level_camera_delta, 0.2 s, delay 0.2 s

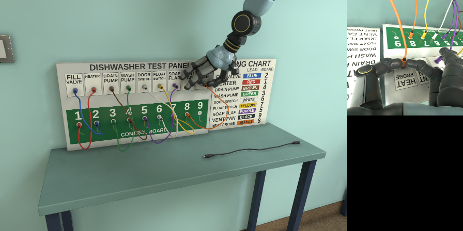R 134 213 971, -42 85 32, -85 -24 -46, 7, tips 0 -18 158, 30 95 176, 0 12 162, -30 94 176. Camera 450, 1 34 94, 100 -3 0

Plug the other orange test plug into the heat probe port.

R504510484503500501493t500505498i500527483m500492495r500528483
